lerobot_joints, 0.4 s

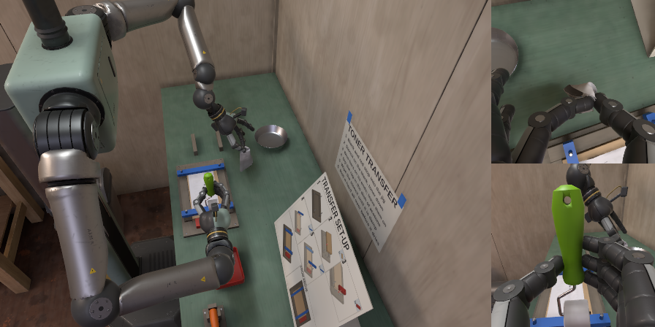R joints -6 51 -20 98 -59 50 96, 350 -148 232, 2 100 5, 100 -2 2, 15, tips 0 -18 144, 23 16 146, 0 16 146, -23 16 145. L joints 84 41 -121 121 -31 -46 -140, 501 97 168, 53 -24 -82, -33 -94 6, 0, tips 0 30 144, 23 -77 145, 0 15 138, -23 -77 145. Torso joints 908. Base. Camera 343 -834 1108, 11 66 -74, 98 -20 -2
{"right_j1.pos": -5.7, "right_j2.pos": 51.3, "right_j3.pos": -20.1, "right_j4.pos": 98.2, "right_j5.pos": -59.0, "right_j6.pos": 50.5, "right_j7.pos": 96.1, "right_grip.pos": 12, "right_thumb_x.pos": 0.0, "right_thumb_y.pos": -17.5, "right_thumb_z.pos": 144.1, "right_index_x.pos": 23.0, "right_index_y.pos": 16.5, "right_index_z.pos": 145.7, "right_middle_x.pos": 0.0, "right_middle_y.pos": 15.5, "right_middle_z.pos": 145.7, "right_ring_x.pos": -23.0, "right_ring_y.pos": 16.2, "right_ring_z.pos": 145.4, "left_j1.pos": 84.2, "left_j2.pos": 40.6, "left_j3.pos": -120.9, "left_j4.pos": 121.0, "left_j5.pos": -30.8, "left_j6.pos": -45.9, "left_j7.pos": -139.9, "left_grip.pos": 0, "left_thumb_x.pos": 0.0, "left_thumb_y.pos": 30.1, "left_thumb_z.pos": 144.3, "left_index_x.pos": 23.0, "left_index_y.pos": -76.9, "left_index_z.pos": 145.2, "left_middle_x.pos": 0.0, "left_middle_y.pos": 15.0, "left_middle_z.pos": 138.1, "left_ring_x.pos": -23.0, "left_ring_y.pos": -76.9, "left_ring_z.pos": 144.9, "t1.pos": 907.5, "forward.pos": 0.0, "left.pos": 0.0, "turn_left.pos": 0.0}

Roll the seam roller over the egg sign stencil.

{"right_j1.pos": -5.7, "right_j2.pos": 51.3, "right_j3.pos": -20.1, "right_j4.pos": 98.2, "right_j5.pos": -59.0, "right_j6.pos": 50.4, "right_j7.pos": 96.1, "right_grip.pos": 1, "right_thumb_x.pos": 0.0, "right_thumb_y.pos": 8.9, "right_thumb_z.pos": 131.2, "right_index_x.pos": 23.0, "right_index_y.pos": -0.1, "right_index_z.pos": 139.2, "right_middle_x.pos": 0.0, "right_middle_y.pos": 3.3, "right_middle_z.pos": 141.5, "right_ring_x.pos": -23.0, "right_ring_y.pos": -0.8, "right_ring_z.pos": 137.6, "left_j1.pos": 79.6, "left_j2.pos": 45.7, "left_j3.pos": -113.2, "left_j4.pos": 119.9, "left_j5.pos": -33.5, "left_j6.pos": -44.4, "left_j7.pos": -107.2, "left_grip.pos": 0, "left_thumb_x.pos": 0.0, "left_thumb_y.pos": 10.3, "left_thumb_z.pos": 137.8, "left_index_x.pos": 23.0, "left_index_y.pos": -77.5, "left_index_z.pos": 145.1, "left_middle_x.pos": 0.0, "left_middle_y.pos": 30.0, "left_middle_z.pos": 125.8, "left_ring_x.pos": -23.0, "left_ring_y.pos": -77.6, "left_ring_z.pos": 144.9, "t1.pos": 907.2, "forward.pos": 0.1, "left.pos": 0.1, "turn_left.pos": 0.0}
